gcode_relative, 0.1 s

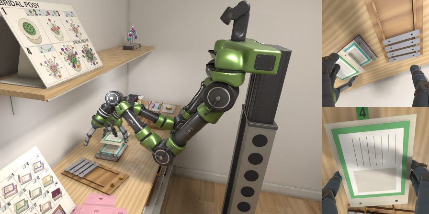R 632 -76 66, -1 2 -100, -100 0 1, 126, tips 0 -74 145, 12 71 146, -12 71 147. L 625 124 169, 12 -21 -97, 66 75 -8, 126, tips 0 79 143, 12 -77 144, -12 -77 144. Base. Camera 155 1094 760, 17 -92 -36, -98 -20 6

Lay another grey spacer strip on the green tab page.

T1 G91 G1 X0.0 Y0.0 Z0.0 A0.0 B0.0 C0.0 S113.4
T2 G91 G1 X6.0 Y10.1 Z-17.4 A1.2 B0.8 C3.9 S126.1
